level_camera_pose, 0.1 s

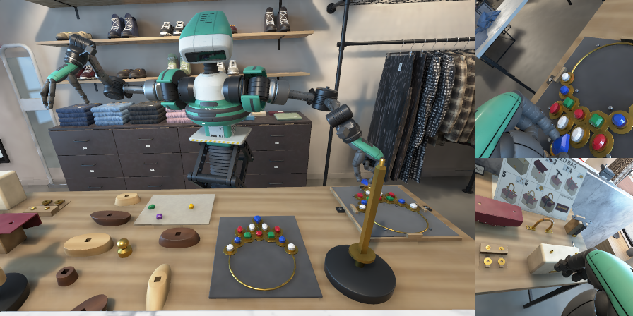R -613 110 845, 0 100 0, -61 0 -79, 96, tips 15 -12 123, 21 106 124, 4 106 125, -13 107 122, -28 104 102. L 401 358 663, -1 100 0, -90 -1 43, 7, tips 15 -32 124, 15 -64 126, 6 -45 64, -10 -42 58, -22 -41 52. Base. Camera 421, -1 38 93, 100 3 0
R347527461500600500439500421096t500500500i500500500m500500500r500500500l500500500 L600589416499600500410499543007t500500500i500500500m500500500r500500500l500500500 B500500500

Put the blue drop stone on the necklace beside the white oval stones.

L606592418499600500409499542000t501493498i501508498m500501500r500500501l500500501
